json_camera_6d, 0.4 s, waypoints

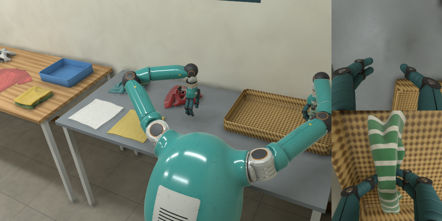R 759 42 1715, 9 81 58, -86 -22 45, 29, tips 0 -23 145, 12 23 146, -12 23 146. L 150 -5 1784, 11 82 56, 49 -53 69, 59, tips 0 39 146, 12 -38 147, -12 -37 147. Base. Camera 1153, -10 -82 -56
{"right": {"position": [0.759, 0.042, 1.715], "rotation": [-0.498, 0.539, -0.680, -0.862, -0.223, 0.455], "gripper": 0.029, "thumb": [0.000, -0.023, 0.145], "index": [0.012, 0.023, 0.146], "middle": [-0.012, 0.023, 0.146]}, "left": {"position": [0.150, -0.005, 1.784], "rotation": [-0.866, -0.200, 0.458, 0.488, -0.534, 0.690], "gripper": 0.059, "thumb": [0.000, 0.039, 0.146], "index": [0.012, -0.038, 0.147], "middle": [-0.012, -0.037, 0.147]}, "base": [0.000, 0.000, 0.000]}

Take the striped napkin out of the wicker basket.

{"right": {"position": [0.711, -0.003, 1.682], "rotation": [-0.290, 0.573, -0.767, -0.953, -0.100, 0.286], "gripper": 0.014, "thumb": [0.000, -0.018, 0.144], "index": [0.012, 0.020, 0.145], "middle": [-0.012, 0.019, 0.145]}, "left": {"position": [0.150, -0.005, 1.784], "rotation": [-0.866, -0.200, 0.458, 0.488, -0.534, 0.690], "gripper": 0.060, "thumb": [0.000, 0.039, 0.146], "index": [0.012, -0.038, 0.147], "middle": [-0.012, -0.037, 0.147]}, "base": [0.000, 0.000, 0.000]}
